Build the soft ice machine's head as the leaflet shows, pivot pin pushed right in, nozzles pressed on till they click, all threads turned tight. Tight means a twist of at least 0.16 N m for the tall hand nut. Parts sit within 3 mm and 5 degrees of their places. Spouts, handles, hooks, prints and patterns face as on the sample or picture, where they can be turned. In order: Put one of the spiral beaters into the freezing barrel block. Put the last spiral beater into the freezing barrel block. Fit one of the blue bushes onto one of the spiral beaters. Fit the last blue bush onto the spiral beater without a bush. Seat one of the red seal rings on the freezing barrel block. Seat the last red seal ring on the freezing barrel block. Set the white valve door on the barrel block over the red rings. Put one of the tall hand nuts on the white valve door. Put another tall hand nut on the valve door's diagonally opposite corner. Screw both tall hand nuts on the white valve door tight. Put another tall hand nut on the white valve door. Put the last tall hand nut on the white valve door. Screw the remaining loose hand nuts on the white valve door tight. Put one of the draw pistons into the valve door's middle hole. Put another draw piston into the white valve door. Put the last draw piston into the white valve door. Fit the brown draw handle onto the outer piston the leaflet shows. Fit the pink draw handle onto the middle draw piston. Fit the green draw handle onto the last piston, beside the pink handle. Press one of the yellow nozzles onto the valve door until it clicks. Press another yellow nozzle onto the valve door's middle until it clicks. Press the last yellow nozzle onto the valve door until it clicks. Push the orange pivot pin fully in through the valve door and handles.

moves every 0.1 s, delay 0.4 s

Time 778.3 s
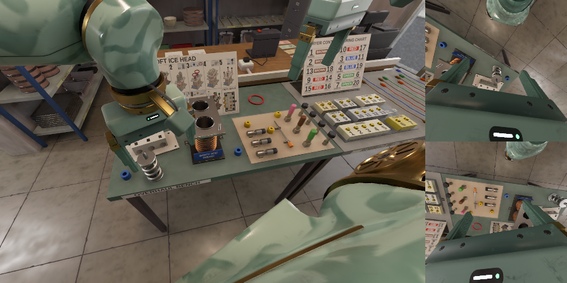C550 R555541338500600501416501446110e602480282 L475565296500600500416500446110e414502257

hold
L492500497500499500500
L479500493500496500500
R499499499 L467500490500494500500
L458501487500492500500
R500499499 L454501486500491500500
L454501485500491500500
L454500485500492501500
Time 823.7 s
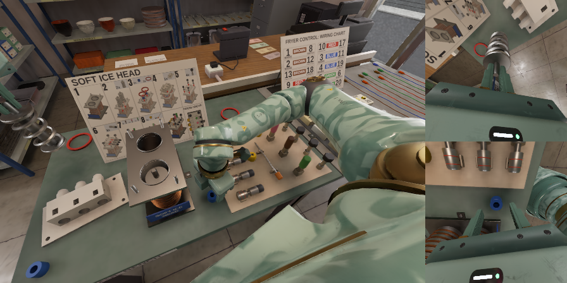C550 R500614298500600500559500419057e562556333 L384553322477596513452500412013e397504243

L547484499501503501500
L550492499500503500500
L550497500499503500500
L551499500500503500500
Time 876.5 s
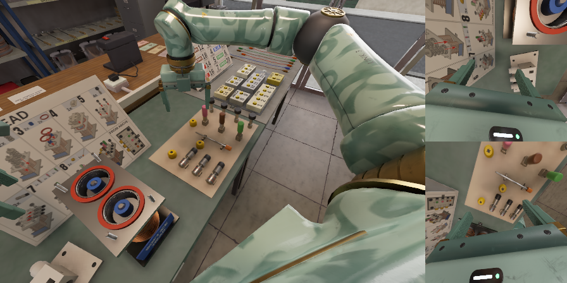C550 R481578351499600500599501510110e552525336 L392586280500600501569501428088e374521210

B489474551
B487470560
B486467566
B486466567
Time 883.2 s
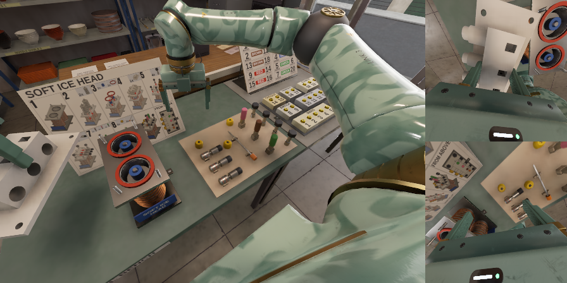C550 R481578351499600500599501510110e552525336 L406562287500600500599500517057e379513220

L521504511500488500500
L515503507500492500500
L507501503500496500500
hold
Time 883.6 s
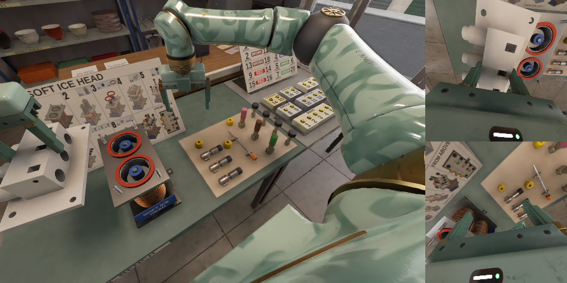C550 R481578351499600500599501510110e552525336 L417563294500600500591500542057e384514230

hold
hold
L501497499
hold
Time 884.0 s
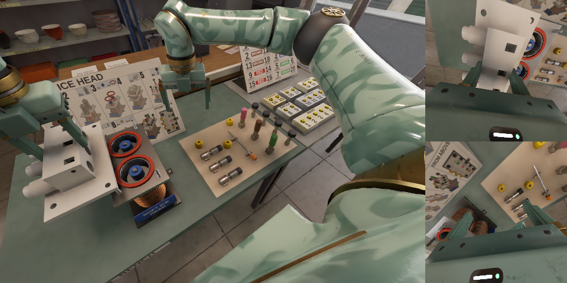C550 R481578351499600500599501510110e552525336 L423565298500600500584500554057e387516236

L501497498
L501497498
hold
hold
L516500509500500501500
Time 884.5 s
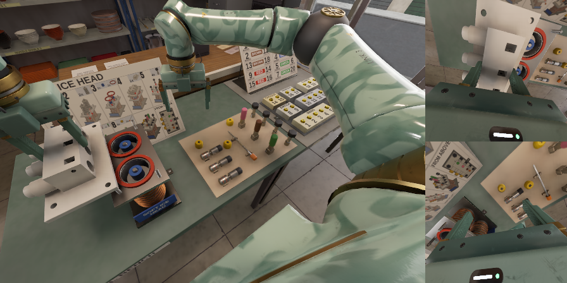C550 R481578351499600500599501510110e552525336 L424565298500600500584500554057e387516236

L531503519
L537504523501500501500
L535503522501499501500
L527502517
L519501511
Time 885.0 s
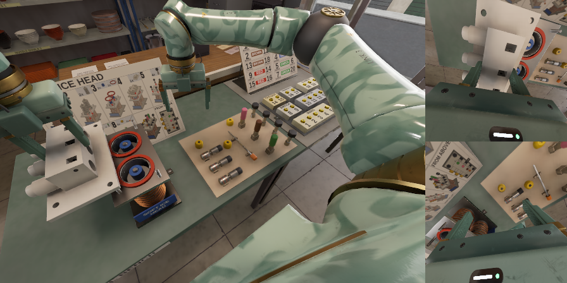C550 R481578351500600500599501510110e552525337 L426566299500600500584500554057e389516238

L510499505
L504498501
hold
hold
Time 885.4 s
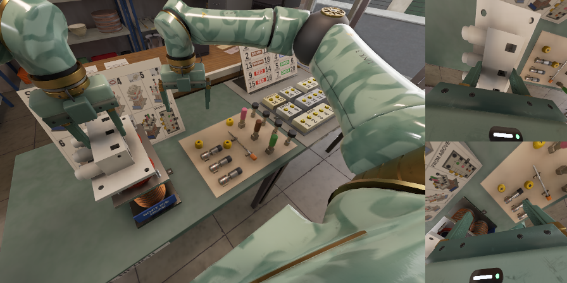C550 R481578351499600500599501510110e552525336 L440568308499600500583501555057e399517250

hold
hold
hold
L499498499
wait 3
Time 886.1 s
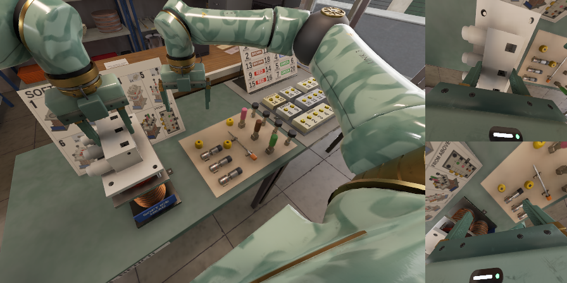C550 R481578351499600500599501510110e552525336 L443569310499600501584501555057e401517252

L501498499
L501501499
L501503499
L500503499
L500502499
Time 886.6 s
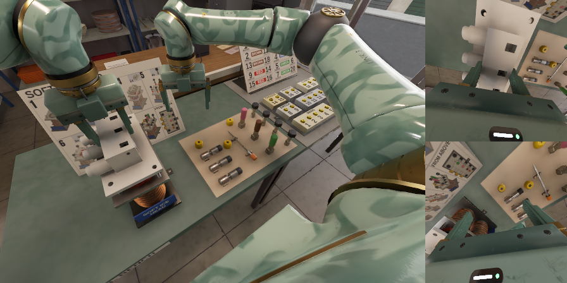C550 R481578351499600500599501510110e552525336 L443569310499600501583501555057e401517252

L501503499
L501503499
L501503499
L501503499
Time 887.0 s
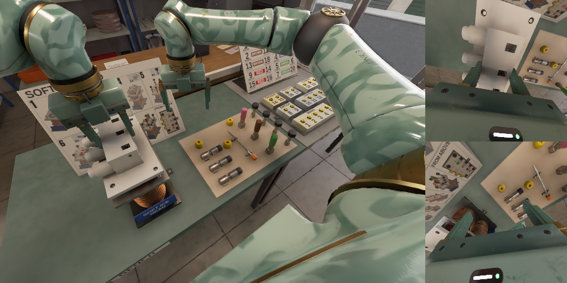C550 R481578351499600500599501510110e552525336 L443571310499600501583501555057e400519252

L501503499500501500500
L501502499
hold
L500498499
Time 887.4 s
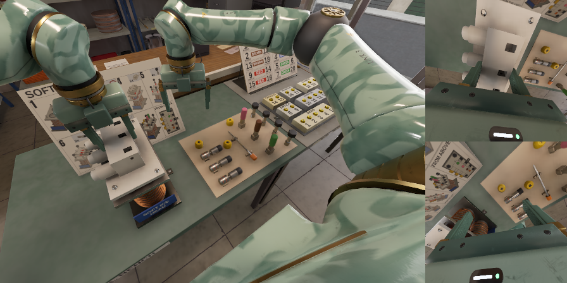C550 R481578351499600500599501510110e552525336 L443573310499600501584501555057e400520252

hold
hold
hold
L500498499
L500499499500499500500
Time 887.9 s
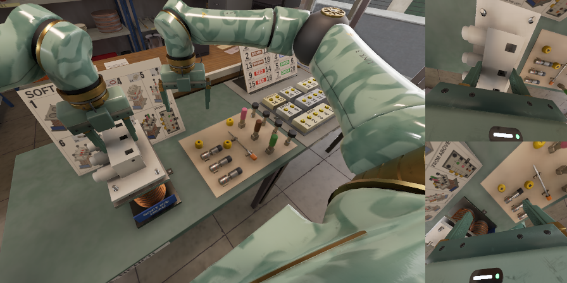C550 R481578351499600500599501510110e552525336 L443575310499600501584501554057e400521252

hold
L500499500
L500501500
L501503499
L501504499
L501506499
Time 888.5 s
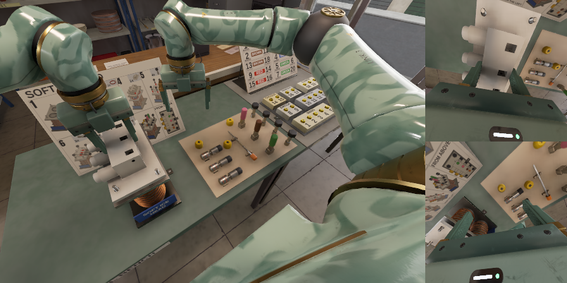C550 R481578351499600500599501510110e552525336 L443576310499600501584500555057e400521252

L500498499
hold
L501498499
hold
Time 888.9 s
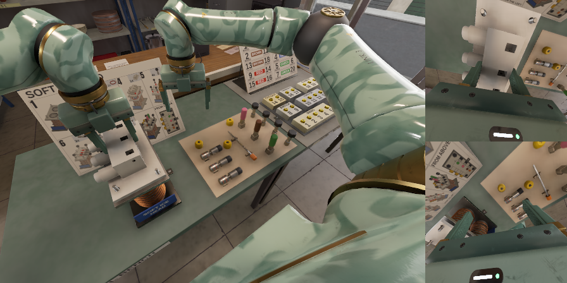C550 R481578351499600500599501510110e552525337 L443576310499600501584500555057e400522252

hold
hold
L500500499501500500517
hold
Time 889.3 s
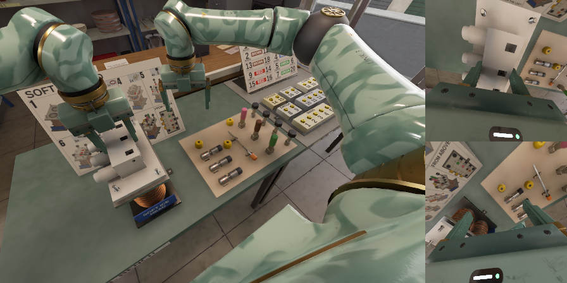C550 R481578351499600500599501510110e552525336 L443576310499600500584500555057e400522252

hold
hold
R505499502500500500460 L500494499
R517499506500500500460 L501482499
R529499511500501500460 L495474495
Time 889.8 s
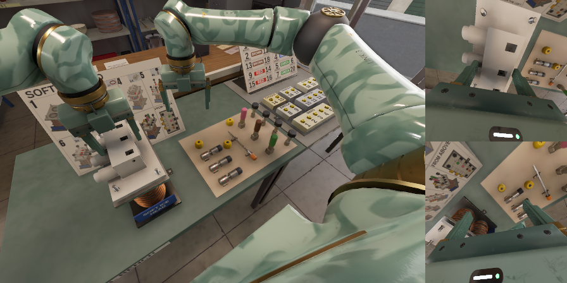C550 R481578351499600500599501510110e552525337 L443576310499600501584500555074e399522252

R539499516500501500476 L481478484
R544499518 L468484475
R544499518 L463489472
R544499519 L462491472
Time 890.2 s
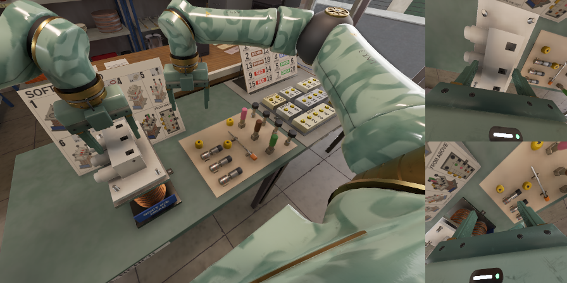C550 R484578352499600500600501510074e555525336 L443573310499600501584500555074e400519252

R545500519500501500500 L463493472
R546500519 L462496472
R545499518501501499500 L462498472
R545499519 L462499471
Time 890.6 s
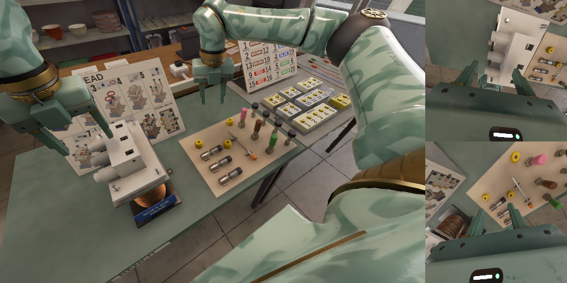C550 R503578360499600500600501509050e570525334 L431565301499600502583500555074e390515241

R545499519 L462500471
R544500519500501500500 L462500472
R544502519 L462499472
R543506518500501499500 L466500475
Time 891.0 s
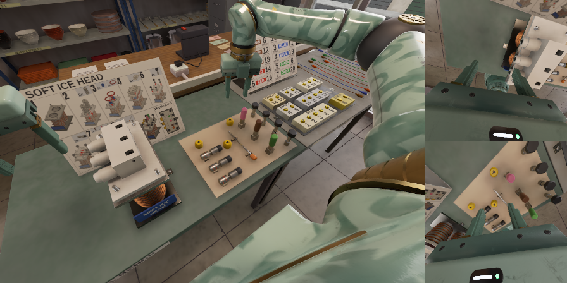C550 R525578369499600500600501508050e587526328 L412563287500600502584500555074e379515220

R540516517 L474500481500500501500
R531528513 L483499488
R517540507501501500500 L493500494
R506542503
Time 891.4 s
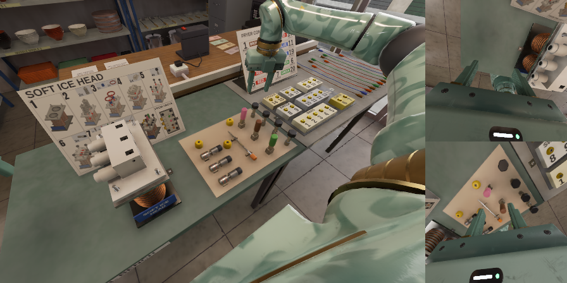C550 R543579377499600500600501507050e593527325 L397563276500600501584500555074e375516207

R501533500500501500500
R499521499
hold
R500501500
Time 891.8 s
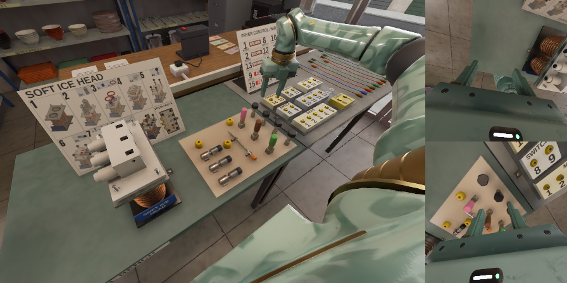C550 R557593382500600500600500506050e596533323 L389563270499600501584500555074e373517199

hold
hold
hold
hold
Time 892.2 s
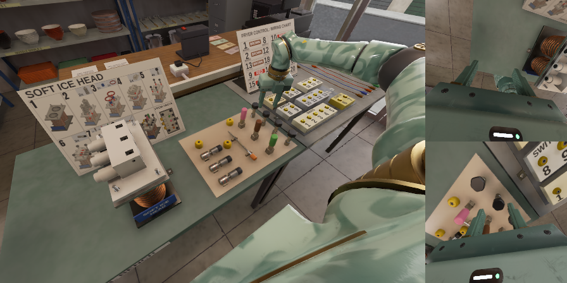C550 R557601382500600500600500505050e596535323 L389563270499600501584500555074e374516200

R500499499
hold
R500499499
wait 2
R503508498
R505517496
R504521497
R502520498
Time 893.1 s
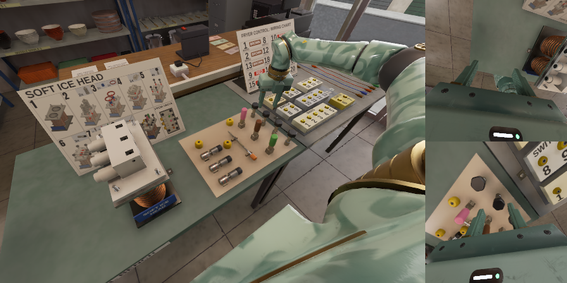C550 R557601382500600500600500505050e596535323 L389563270499600501584500555074e374516200

R500516499e498501501
R500510499
R500504500
hold
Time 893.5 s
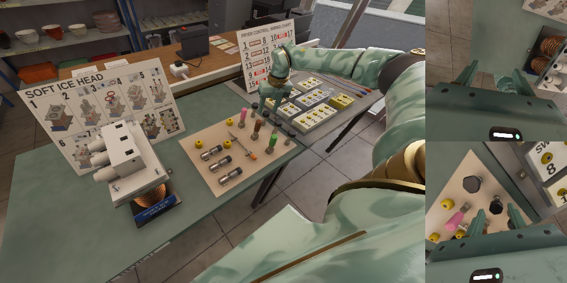C550 R558608381500600500600500505050e596537323 L389563270499600501584500555074e373517200

hold
R500500499500500500460
R501500499500500500460
R501499499500500500462
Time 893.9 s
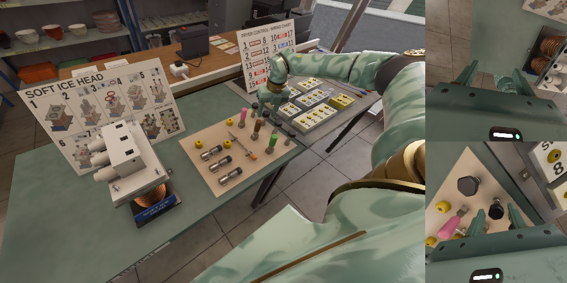C550 R558612381500600500600500505050e596537323 L389563270499600501584500555074e373517200

hold
R500499500
hold
hold
hold
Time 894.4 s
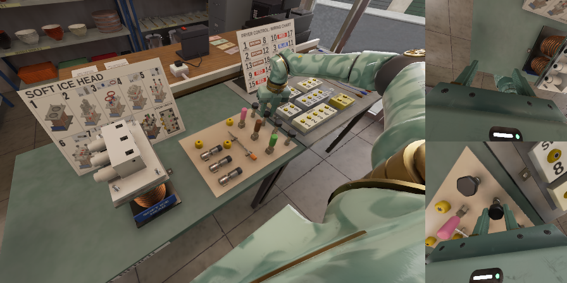C550 R558612381500600500600500505030e596537323 L389563270499600501584500555074e373516200

R500488499
R499475498
R491465491
R483459484
R480457481
R479457480
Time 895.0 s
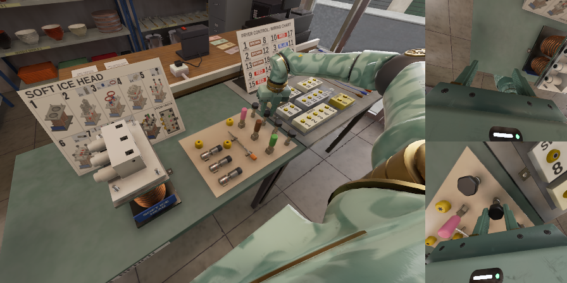C550 R558609381500600500600500505030e597536322 L389563270499600501584500555074e373516199

R479457480
R478456480
R478457480
R479457480500500499500
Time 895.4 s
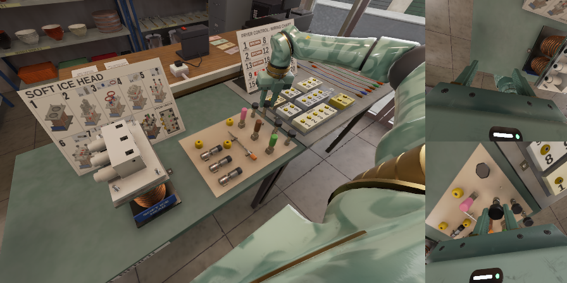C550 R551591375500600500600500505030e599531321 L389563270499600501584500555074e374517200

R479456480
R479457480e488479504
R478457480
R477458479
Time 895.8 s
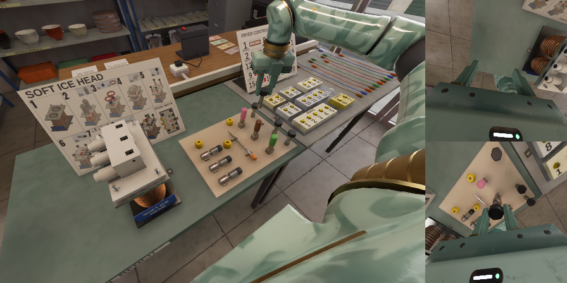C550 R542575367500600500600500505030e598528321 L389563270499600501584500555074e374517200

R474463476
R471468473
R468476470
R465484468
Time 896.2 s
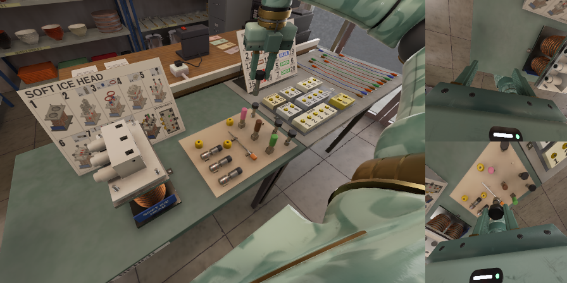C550 R533555359500600500600500505030e593519323 L389563270499600501584500555074e374516200

R463492467
R462497466
R462500465
R462501465
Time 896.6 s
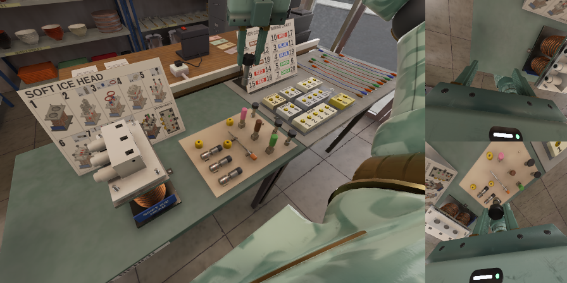C550 R518540345500600500600500505030e581509327 L389563270499600501584500555074e374516200

R462501465
R462500466
R462500466
R462501466
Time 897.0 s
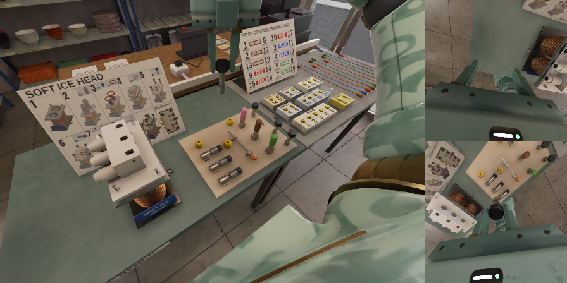C550 R503539332500600500600500505030e571508330 L389563270499600501584500555074e374516200

R462500466
R461500466
R461500466
R461501465
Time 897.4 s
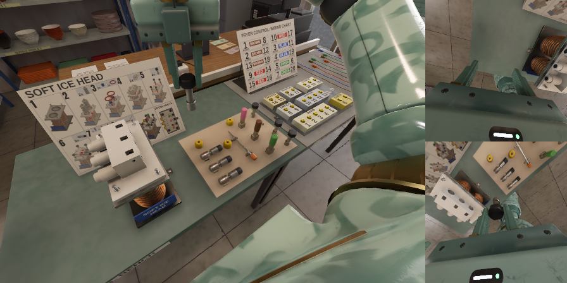C550 R484539315501600500600499505030e547506332 L389563270499600501584500555074e374516200

R462502466
R462504467
R464512468
R468523472
